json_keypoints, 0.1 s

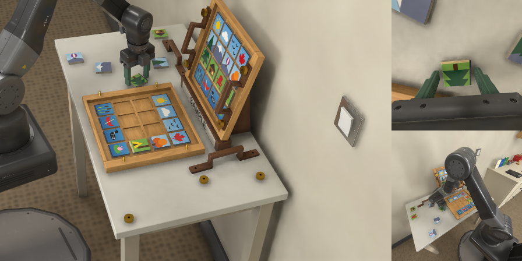R 544 107 838, 0 0 -100, 98 17 0, 66. Base. Camera -175 -1270 2019, 43 60 -67, 85 -52 8
{"arm": {"points": [543.9, 107.2, 957.7, 501.1, 99.8, 837.8, 586.0, 114.8, 837.6]}, "base": [0.0, 0.0, 0.000]}

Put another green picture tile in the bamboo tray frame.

{"arm": {"points": [544.3, 107.5, 958.1, 512.8, 102.4, 838.2, 575.0, 112.8, 838.0]}, "base": [0.0, -0.1, 0.000]}
